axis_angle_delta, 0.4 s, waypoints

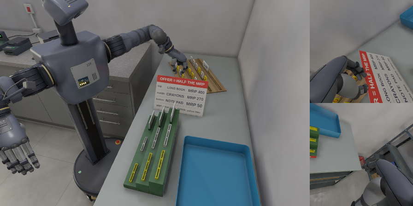R 369 -359 1155, 0 0 -100, 98 -17 0, 96, tips 15 -12 123, 21 106 124, 4 106 125, -13 107 122, -28 104 102. L 367 419 1081, 2 2 -100, -82 -57 -3, 15, tips 15 -32 125, 24 -62 125, 7 -62 125, -10 -40 66, -22 -39 60. Base. Camera 884 -344 1641, -51 55 -66, 74 67 -1

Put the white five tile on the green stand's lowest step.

right position: 0.0 0.0 0.0; thumb: 0.0 0.0 0.0
left position: -8.0 13.2 -2.6; rotation: 0.01 -0.04 1.00 5.3; gripper: 1.5; thumb: 0.0 0.0 0.0; index: 0.0 0.0 0.0; middle: 0.0 0.0 0.0; ring: 0.0 0.0 0.0; little: 0.0 0.0 0.0
base: 0.0 0.0 0.0
